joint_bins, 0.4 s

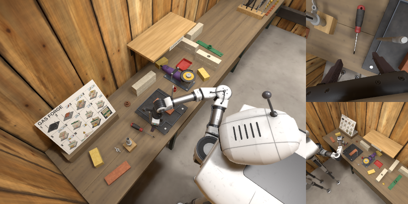R joints 77 102 -87 132 -78 73 22, 614 -27 145, 11 17 -98, 53 -84 -9, 80. Torso joints 654. Base. Camera 275 364 1252, 35 -40 -85, -77 -63 -1

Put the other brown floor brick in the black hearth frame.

92 126 131 143 120 114 140 185 128 128 128 128
